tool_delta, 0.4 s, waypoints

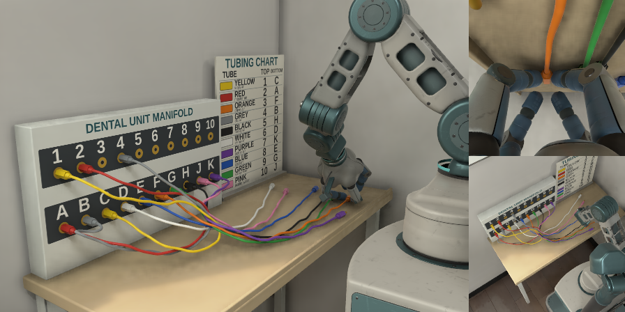R 299 366 1165, 40 71 58, -31 -49 81, 23, tips 0 -20 157, 21 0 157, 0 22 157, -21 0 157. Camera 1212, 0 23 97, 100 1 0

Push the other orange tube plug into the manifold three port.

R502498502500500500477t500515493i477500489m500479490r521500490
